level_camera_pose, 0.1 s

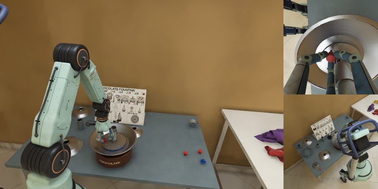R -199 751 815, 0 100 0, 46 0 89, 20, tips 0 -17 146, 15 9 146, -17 10 146. Base. Camera 913, 2 47 88, 100 -4 0
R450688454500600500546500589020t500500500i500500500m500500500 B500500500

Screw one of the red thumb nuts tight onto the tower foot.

R450688454500600500546500589005t499511495i490493495m514491493
